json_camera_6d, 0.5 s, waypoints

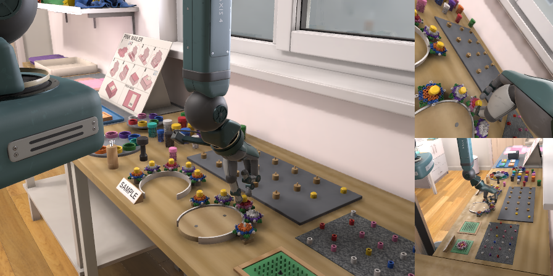R 77 117 891, 9 96 27, 64 -26 72, 10, tips 15 29 124, 16 63 125, 7 43 69. Camera 1207, -1 -94 -34
{"arm": {"position": [0.077, 0.117, 0.891], "rotation": [-0.761, -0.113, 0.638, 0.642, -0.264, 0.719], "gripper": 0.010, "thumb": [0.015, 0.029, 0.124], "index": [0.016, 0.063, 0.125], "middle": [0.007, 0.043, 0.069]}}

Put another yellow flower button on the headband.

{"arm": {"position": [0.092, 0.097, 0.890], "rotation": [-0.737, -0.139, 0.662, 0.672, -0.259, 0.694], "gripper": 0.013, "thumb": [0.015, 0.027, 0.124], "index": [0.015, 0.066, 0.125], "middle": [0.007, 0.043, 0.073]}}
